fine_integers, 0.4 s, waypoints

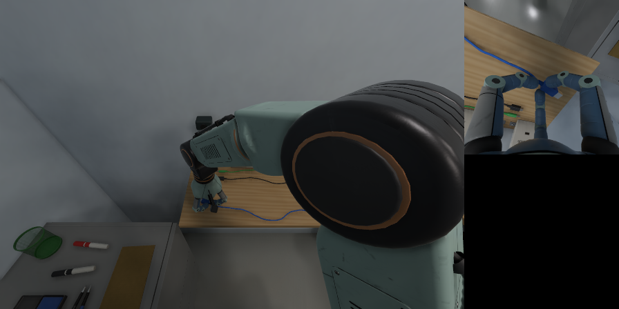R 369 290 48, 0 -1 -100, 17 99 -1, 14, tips 0 -14 132, 14 7 133, -14 5 132. Base. Head 0 44. Camera 55 210 591, 72 0 -70, 0 -100 0
36903,28965,4808,2604,31294,-115,1447,0,-1408,13196,1441,749,13297,-1446,522,13225,0,0,0,11,7694

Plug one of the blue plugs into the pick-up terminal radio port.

40367,22995,6049,8911,30043,46,0,0,-1158,13030,696,438,12886,-685,328,12798,-14,16,1,8,7693
